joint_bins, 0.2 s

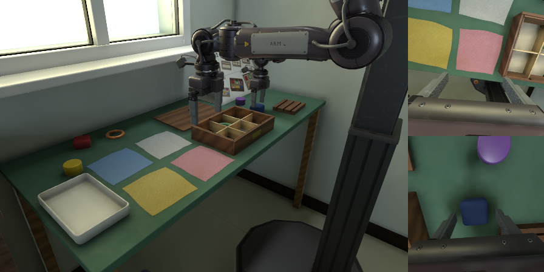R joints -4 11 8 74 -32 -68 23, 389 -316 47, 0 0 -100, -1 -100 0, 78. L joints -28 2 -4 117 11 -89 -7, 308 220 180, 0 0 -100, 0 -100 0, 110. Torso joints 930. Base. Camera -126 826 482, 53 -72 -45, -81 -59 0

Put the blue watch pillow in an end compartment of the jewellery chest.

132 131 121 114 135 138 126 182 128 128 128 128 128 128 128 255 128 128 128 128
